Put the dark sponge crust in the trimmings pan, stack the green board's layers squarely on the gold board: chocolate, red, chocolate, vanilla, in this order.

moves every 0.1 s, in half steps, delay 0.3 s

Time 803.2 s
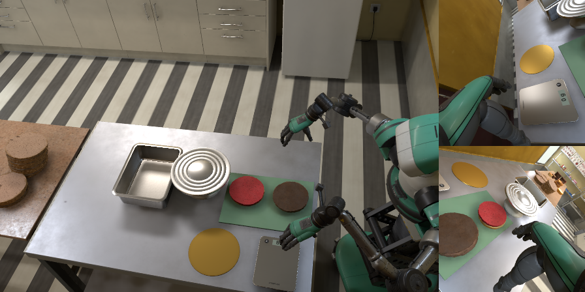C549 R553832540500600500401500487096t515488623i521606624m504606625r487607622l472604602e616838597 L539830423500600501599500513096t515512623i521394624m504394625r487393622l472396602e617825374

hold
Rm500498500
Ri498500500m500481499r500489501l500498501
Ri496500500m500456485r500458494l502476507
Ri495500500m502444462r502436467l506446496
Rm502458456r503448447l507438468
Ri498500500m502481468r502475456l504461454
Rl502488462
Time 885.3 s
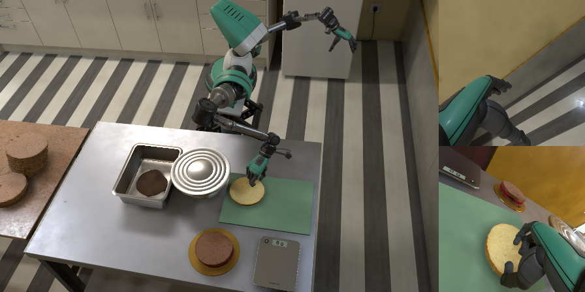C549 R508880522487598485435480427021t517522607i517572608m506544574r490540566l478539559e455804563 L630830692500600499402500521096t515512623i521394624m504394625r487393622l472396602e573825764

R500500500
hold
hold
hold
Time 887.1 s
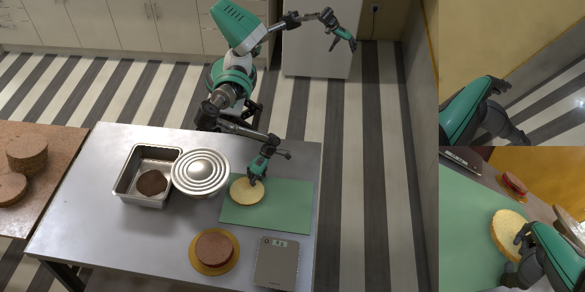C549 R508889527487598486434481427021t517522607i517572608m506544574r490540566l478539559e456807561 L630830692500600499402500521096t515512623i521394624m504394625r487393622l472396602e573825764

R493510498
R503500501i499501501
hold
R502500499
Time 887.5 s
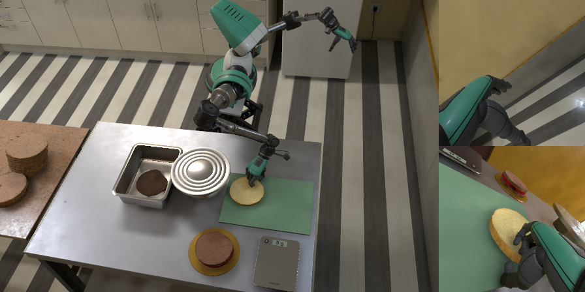C549 R506890527487598485434481427021t517522606i517571607m506544574r490540566l478539559e456806561 L631830692500600499402500521096t515512623i521394624m504394625r487393622l472396602e573825764

hold
hold
hold
R499502496503500497500t500501500i500499500
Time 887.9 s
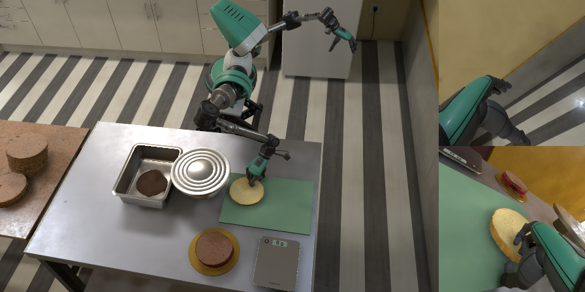C549 R507889527487598486434481427021t517522607i517572608m506544574r490540566l478539559e456806561 L630830692500600499402500521096t515512623i521394624m504394625r487393622l472396602e573825764

R496504495506500494500t500504499i500497499m500500499r500501499l501500499
R494502494508500493500t501505500i501495500m500500501r500501500l501500501
R494502494508500493500
R494504496506500494500i500496501m500500501r500500501l500500501
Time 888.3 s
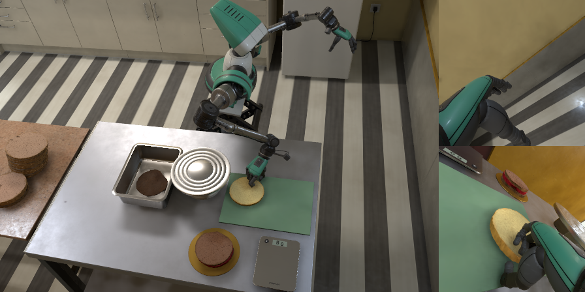C549 R507890526488598487434483427020t517522607i517571607m506544574r490540566l478539559e456806561 L631830692500600499402500521096t515512623i521394624m504394625r487393622l472396602e573825764

R497504497506500494500t500502500i500496501
Rt500502500
R499502498t500503500i500497502
R499504498502500499500t500504500i500496501
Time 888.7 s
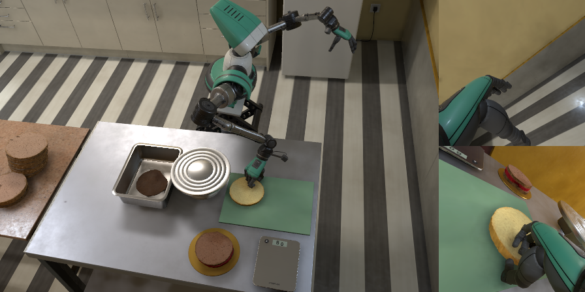C549 R506890526493599492434489426013t518526607i518565606m506543575r490541566l479539560e453804563 L630830692500600499402500521096t515512623i521394624m504394625r487393622l472396602e573825764

R500504500t500504500
Rt500504500i501496501
Rt500504499i501496500
Rt500504499i500501500
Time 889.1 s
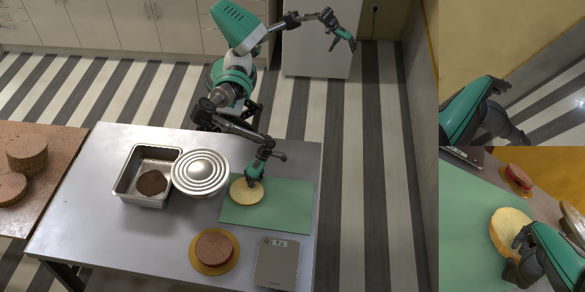C549 R506890525494600493433491426008t518529607i518562607m506543575r490540566l479539560e453804564 L630830692500600499402500521096t515512623i521394624m504394625r487393622l472396602e573825764

Rt500504499
hold
Rt500504500
hold
Ri500501501
hold
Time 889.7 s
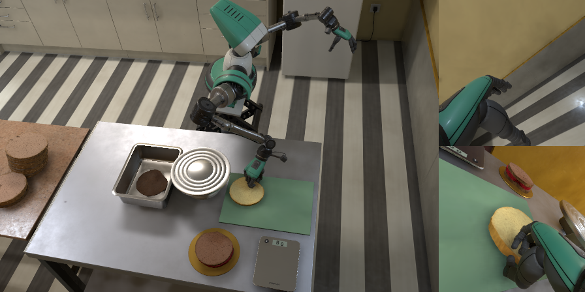C549 R506890525494600493433491426004t518534607i518562607m506543575r490540566l479539560e452804564 L630830692500600499402500521096t515512623i521394624m504394625r487393622l472396602e573825764

Rt500502500
hold
Rt500500499
Ri500498499m500500499r500500499l500500499
Rt500502497i500496498m500500497r500500497l500500498
Rt501504497i501494498l501500497
R500502500m500500497r500500497
R500500500m500500497r500500497l501501497
R501498502t500503499m500500497r500500497
Rt500503499m500500497r500500497l500500498
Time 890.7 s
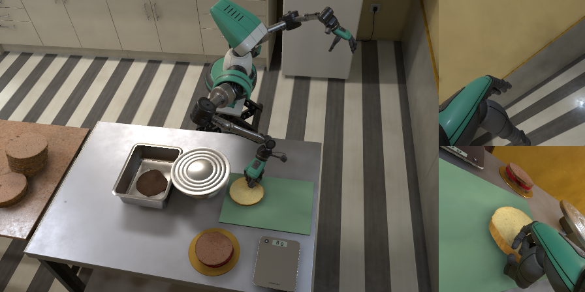C549 R506890525494600493433491426000t518537605i518560606m506544572r490540564l479539557e452804564 L630830692500600499402500521096t515512623i521394624m504394625r487393622l472396602e573825764

R503496501t500504499i500497499m500500497r500500497l500500498
Ri500496499m500500497l500500498
R501494502m500500497r500501497l500501498
R501488502498500501500m500500497l500501498
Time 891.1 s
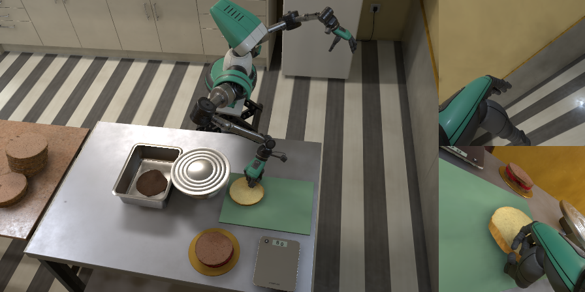C549 R506890526494600494433491426000t518538605i519559606m506544569r490540561l479540555e452804564 L630830692500600499402500521096t515512623i521394624m504394625r487393622l472396602e573825764

R501482502496500501500t500504498i501496498
R500486500m500501498r500501499l500501499
Rl500501499
Rm500501499r499501499
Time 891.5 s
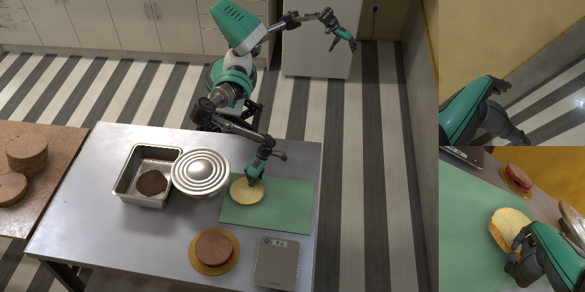C549 R506888526494600493434491426000t518539605i518559607m506544565r490541557l478541552e452803564 L630830692500600499402500521096t515512623i521394624m504394625r487393622l472396602e573825764

Rr499501499
R500498500i500496499
R497490499499500503500
R494480496497500503500r500501500
R489466493496500506500t500504499i501495498
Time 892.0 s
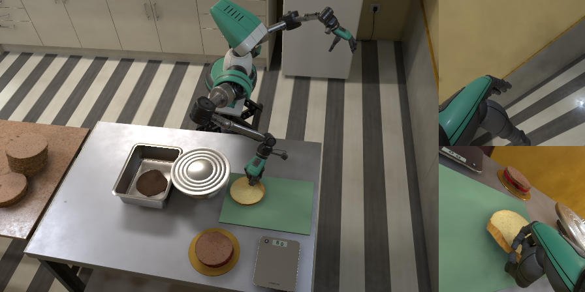C549 R506887526494599492434490426000t518540604i519558607m506545563r490542556l478542551e452803565 L630830692500600499402500521096t515512623i521394624m504394625r487393622l472396602e573825764

R485452488494500506500
R479438482491500510500
R473426475487500513500i501495497e484478522
R466422467486500513500t501504498e483478525
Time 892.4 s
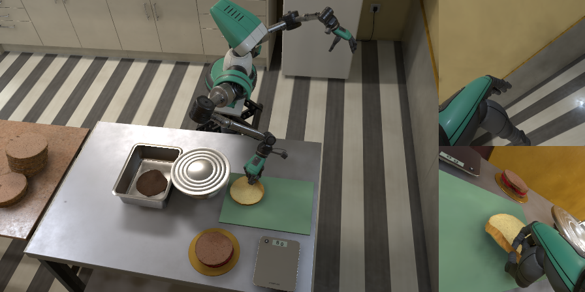C549 R505883525491599490434487426000t518540604i518558607m506545563r490543556l478542551e451801566 L630830692500600499402500521096t515512623i521394624m504394625r487393622l472396602e573825764

R463422460484500514500
R461422454484500514500
R459422455486500513500t500504499
R463418458487500513500
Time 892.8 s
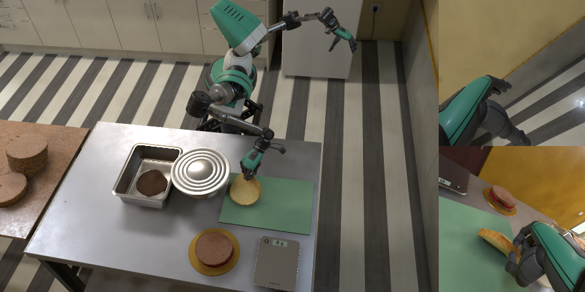C549 R499868519484597482435476428000t518541605i518558608m506545563r490543556l478542551e448796571 L630830692500600499402500521096t515512623i521394624m504394625r487393622l472396602e573825764

R468412460491500510500e487480525
R471410459492500507500e487486523
R472410455495498504500i501494497
R473418446e490502508
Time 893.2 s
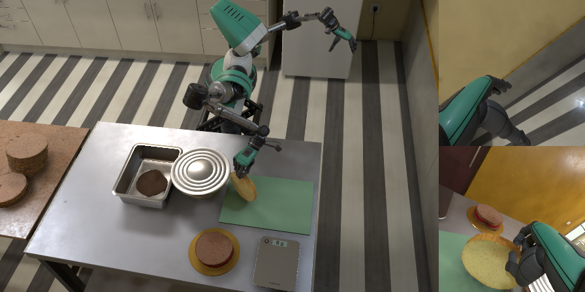C549 R490851510475593472438462431000t518541604i518558608m506545563r490543556l478542551e445790577 L630830692500600499402500521096t515512623i521394624m504394625r487393622l472396602e573825764

R471426438498498501500e489518493
R464448426498498501500e496518487
R459466415498496501500e505512484
R455486405498496501500e512514479
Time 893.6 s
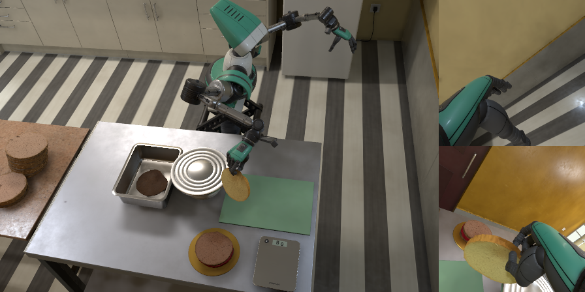C549 R484833500472591469440459432000t517541604i518557608m506545563r490543556l478542551e443788580 L630830692500600499402500521096t515512623i521394624m504394625r487393622l472396602e573825764

R454502402498496501500e516520471
R454516402498496501500e518526466
R454524402498496501500e524526464
R455532405498496501500e530526464
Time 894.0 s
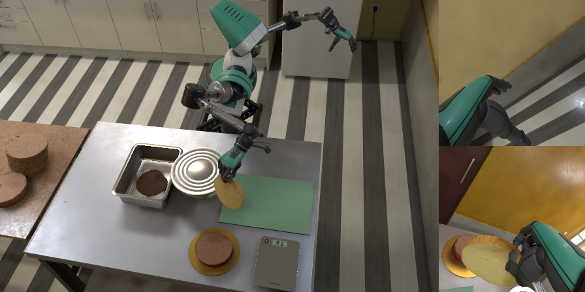C549 R475825482473591469441459431000t517541604i518557608m506545563r490543556l478542551e444792577 L630830692500600499402500521096t515512623i521394624m504394625r487393622l472396602e573825764

R458532413498496501500
R467528427
R474522441496496501500
R482516460
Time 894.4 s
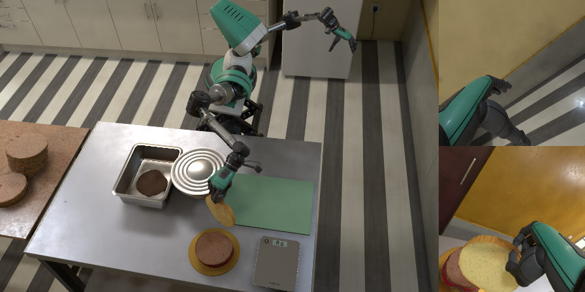C549 R466829462473591469443459429000t517541604i518557608m506545563r490543556l478542551e449797569 L630830692500600499402500521096t515512623i521394624m504394625r487393622l472396602e573825764

R489510474
R496504487
Rt501504499
hold
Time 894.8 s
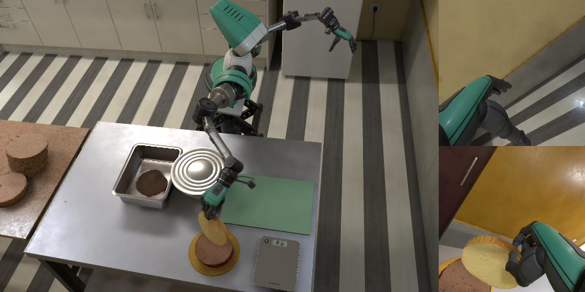C549 R459834448474591467445458428000t517541604i518557608m506545563r490543556l478542551e456804562 L630830692500600499402500521096t515512623i521394624m504394625r487393622l472396602e573825764

hold
hold
hold
hold
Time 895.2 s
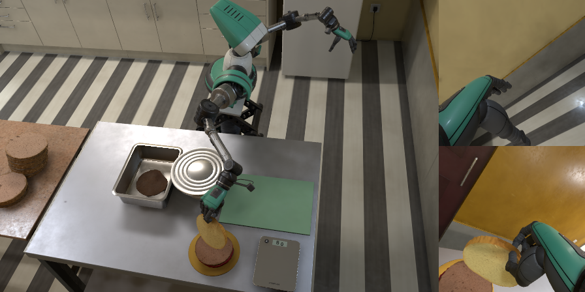C549 R459835447474590467445457428000t517541605i518557608m506545563r490543556l478542551e456804562 L630830692500600499402500521096t515512623i521394624m504394625r487393622l472396602e573825764

hold
hold
hold
hold
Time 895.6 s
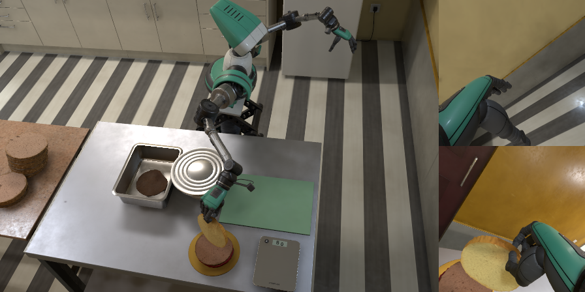C549 R459835447474590467445457428000t517542605i518557608m506545563r490543556l478542551e456804562 L630830692500600499402500521096t515512623i521394624m504394625r487393622l472396602e573825764

hold
hold
R483508482488500508500
R468516462476498517500
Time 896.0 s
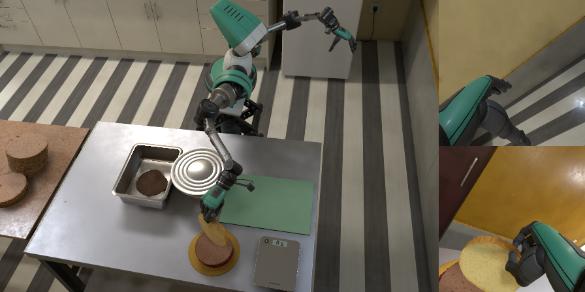C549 R459835447474590467445457428000t517542605i518557608m506545563r490543556l478542551e456804562 L630830692500600499402500521096t515512623i521394624m504394625r487393622l472396602e573825764

R463520453471498520500
R465520453472500522500
R463520453472500522500
R466520457473498520500
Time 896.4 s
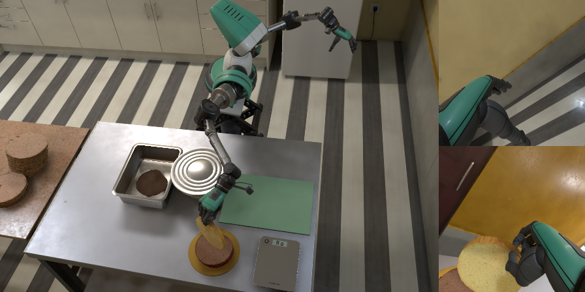C549 R455836443468586459448448432000t517542605i518557608m506545563r490543556l478542551e457806561 L630830692500600499402500521096t515512623i521394624m504394625r487393622l472396602e573825764

R479522475481498513500
R494528496
R506530513503502497500
R516532522510502492500
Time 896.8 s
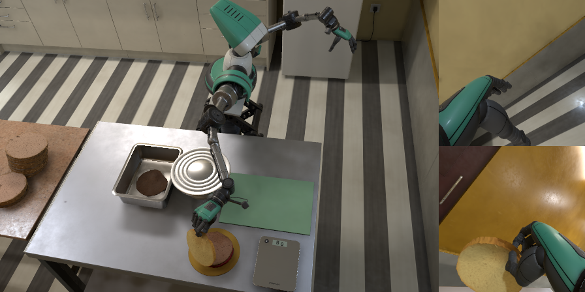C549 R447840432457570444457429444000t518542605i518557608m506545563r490543556l478542551e462813557 L630830692500600499402500521096t515512623i521394624m504394625r487393622l472396602e573825764

R523528530517500488500e479484511
R528526539520500485500
R533532548523500482500
R539538552523500482500
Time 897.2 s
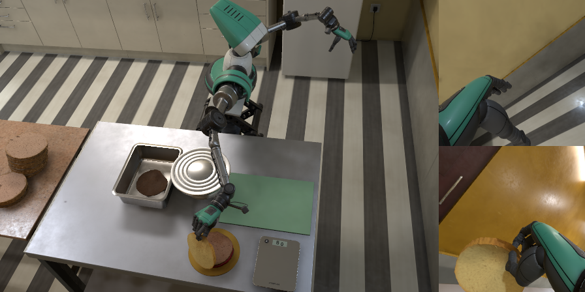C549 R448847433457570444457429444000t518542605i518557608m506545563r490543556l478542551e462814557 L630830692500600499402500521096t515512623i521394624m504394625r487393622l472396602e573825764

R539548552524502483500
R536554549524502483500
R530560538523500482500t501504498
R523560530523500482500
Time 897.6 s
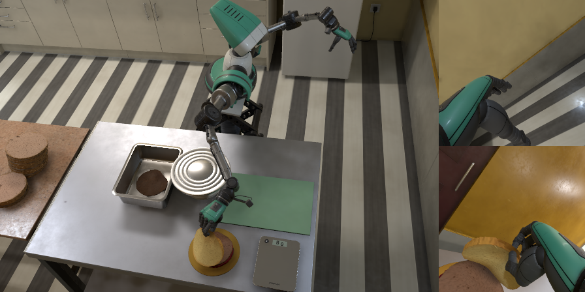C549 R456855443467583455449444434000t518542605i518557608m506545563r490543556l478542551e457809560 L630830692500600499402500521096t515512623i521394624m504394625r487393622l472396602e573825764

R517558524522500484500e495518497
R512552517518500485500
R508542510515500489500
R504532505512500492500
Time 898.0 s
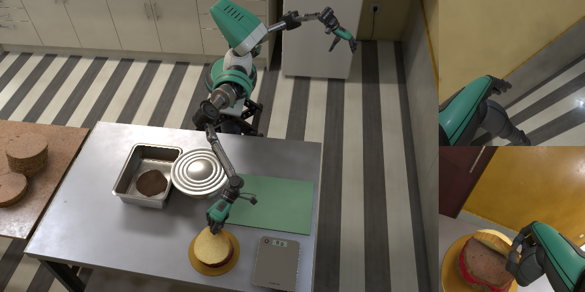C549 R463867452477593470443462427000t518541605i518557608m506545563r490543556l478542551e455808561 L630830692500600499402500521096t515512623i521394624m504394625r487393622l472396602e573825764

R501518504507500496500
R501506502503500497500
Ri501494497
hold
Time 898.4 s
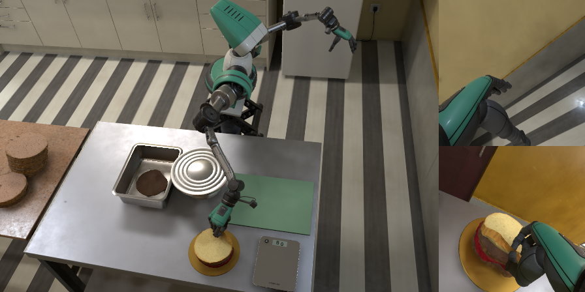C549 R465877455486597481441476423000t518541605i518557608m506545563r490543556l478542551e455812560 L630830692500600499402500521096t515512623i521394624m504394625r487393622l472396602e573825764

hold
R500500500501500502500t500499500i500499498m500500502r500499502l500499501
R501498502t499489502i499508499m500499506r501496504l501499503
Rt499483502i498514500m500497509r500498508l501497506
